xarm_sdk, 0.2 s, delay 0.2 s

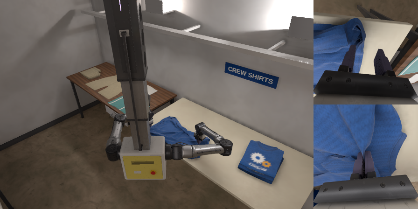R 413 -440 59, 2 3 -100, -67 -74 -4, 3. L 657 52 66, 18 16 -97, 70 67 24, 44. Base. Camera -1154 -232 1529, 83 8 -55, 5 -100 -7
right.set_servo_cartesian([413.3, -439.8, 58.7, -178.0, 0.2, -42.0])
right.set_gripper_position(30)
left.set_servo_cartesian([656.9, 52.0, 66.4, 166.1, 0.2, 133.9])
left.set_gripper_position(396)
base.move(0.0, 0.0, 0.0)

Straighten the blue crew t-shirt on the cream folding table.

right.set_servo_cartesian([406.5, -434.2, 78.0, -178.0, 0.1, -42.0])
right.set_gripper_position(0)
left.set_servo_cartesian([656.9, 52.1, 66.4, 166.1, 0.2, 133.9])
